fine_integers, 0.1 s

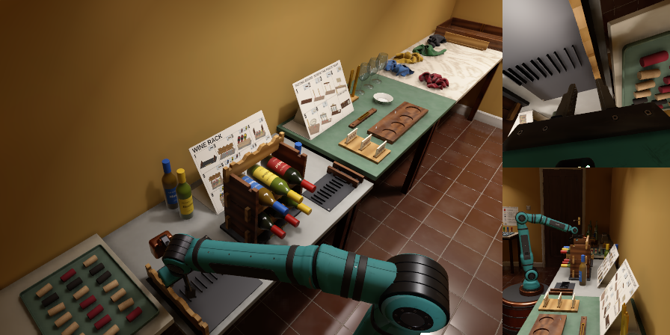R 553 208 112, 34 -2 -94, 1 100 -1, 36. Base. Camera -64 462 1085, 57 -52 -64, -66 -75 1
55254,20771,11209,110,27909,-205,3564,0,0,0

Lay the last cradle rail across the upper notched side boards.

54273,22991,8786,-1083,27939,189,3564,-3,-2,-1
